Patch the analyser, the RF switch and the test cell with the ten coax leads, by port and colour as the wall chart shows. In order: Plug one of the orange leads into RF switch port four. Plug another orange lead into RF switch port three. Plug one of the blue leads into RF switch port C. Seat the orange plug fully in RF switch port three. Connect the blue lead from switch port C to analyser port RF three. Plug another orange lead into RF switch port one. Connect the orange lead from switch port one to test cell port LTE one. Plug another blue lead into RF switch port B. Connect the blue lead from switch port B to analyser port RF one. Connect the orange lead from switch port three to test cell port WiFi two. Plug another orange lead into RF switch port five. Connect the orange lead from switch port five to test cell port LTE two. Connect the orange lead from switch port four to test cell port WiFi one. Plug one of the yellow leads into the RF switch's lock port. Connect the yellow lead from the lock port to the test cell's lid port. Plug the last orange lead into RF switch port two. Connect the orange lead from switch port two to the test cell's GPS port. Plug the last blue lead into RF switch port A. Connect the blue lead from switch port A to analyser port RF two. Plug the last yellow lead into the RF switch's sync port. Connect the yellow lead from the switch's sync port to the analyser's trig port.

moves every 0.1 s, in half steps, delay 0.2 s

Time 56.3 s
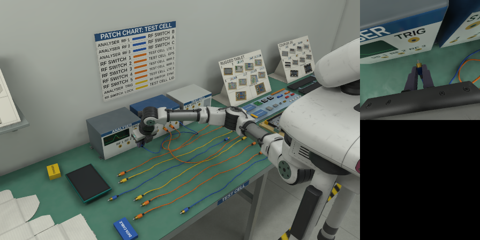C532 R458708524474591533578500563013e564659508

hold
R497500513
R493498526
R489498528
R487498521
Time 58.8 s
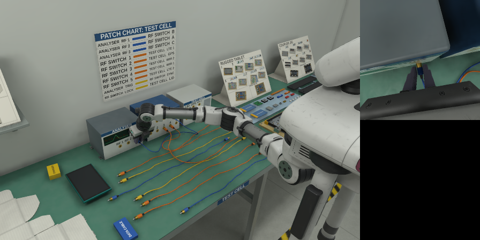C532 R454708531473590533578500563024e560658506

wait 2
R506482490
R511466481500496500503
R509458471500484500500
R503464466500470500500e522482511
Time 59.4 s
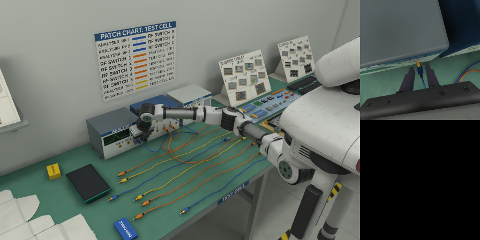C532 R454707530474591533578500563028e561658506

R498472463500464500500
R495480464500462500500
R492484464500460500500
R490488462498460499500
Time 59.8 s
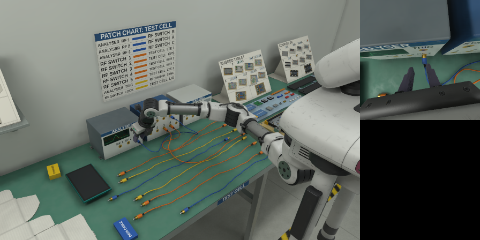C532 R455699523468590528565500576031e565655508

R489490464498462499500
R489492461500462500500e504500501
R489494461500460500500
R488496463500460500500
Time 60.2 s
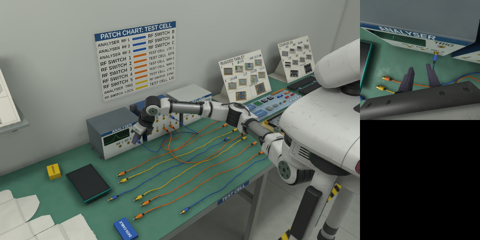C532 R453696516462591518541500591031e566655509

R488500463500462500500
R486502461500462500500
R486504461500462500500
R488506463500462500500e487506494
